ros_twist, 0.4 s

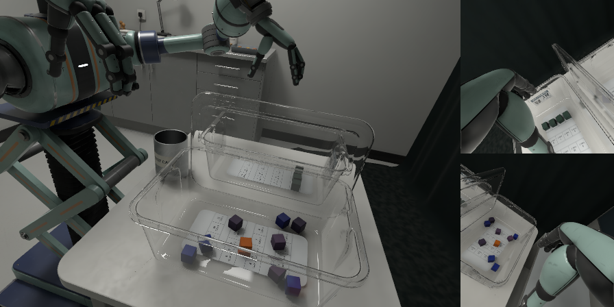R 410 -289 1119, 0 0 -100, 100 0 0, 96, tips 15 -12 123, 21 106 124, 4 106 125, -13 107 122. L 616 102 1069, 0 0 -100, -100 0 0, 96, tips 15 12 123, 21 -106 124, 4 -106 125, -13 -107 122. Camera 675 -570 1216, -19 84 -50, 96 27 9

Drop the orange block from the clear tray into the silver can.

right_twist: {linear: {x: 0.001, y: 0.000, z: -0.104}, angular: {x: 0.00, y: 0.00, z: 0.00}}
right_gripper: {position: 0.096}
right_thumb: {thumb_x: 0.000, thumb_y: 0.000, thumb_z: 0.000}
right_index: {index_x: 0.000, index_y: 0.000, index_z: 0.000}
right_middle: {middle_x: 0.000, middle_y: 0.000, middle_z: 0.000}
right_ring: {ring_x: 0.000, ring_y: 0.000, ring_z: 0.000}
left_twist: {linear: {x: 0.000, y: 0.000, z: -0.103}, angular: {x: 0.00, y: 0.00, z: 0.00}}
left_gripper: {position: 0.096}
left_thumb: {thumb_x: 0.000, thumb_y: 0.000, thumb_z: 0.000}
left_index: {index_x: 0.000, index_y: 0.000, index_z: 0.000}
left_middle: {middle_x: 0.000, middle_y: 0.000, middle_z: 0.000}
left_ring: {ring_x: 0.000, ring_y: 0.000, ring_z: 0.000}
